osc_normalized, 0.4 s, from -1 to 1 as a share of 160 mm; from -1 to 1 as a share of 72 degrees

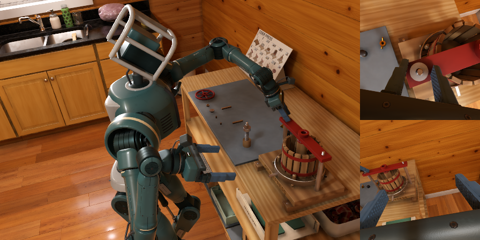R 353 -330 438, 87 39 -31, 41 -91 0, 110. L 584 181 257, 50 -4 -86, -9 -100 -1, 38. Base. Camera 414 -1013 1047, -20 81 -55, 98 17 -10

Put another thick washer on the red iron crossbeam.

[0.000, 0.000, 0.000, 0.000, 0.000, 0.000, -1.00, -0.208, 0.310, 0.086, -0.004, 0.004, 0.082, 0.17, 0.000, 0.000, 0.000]
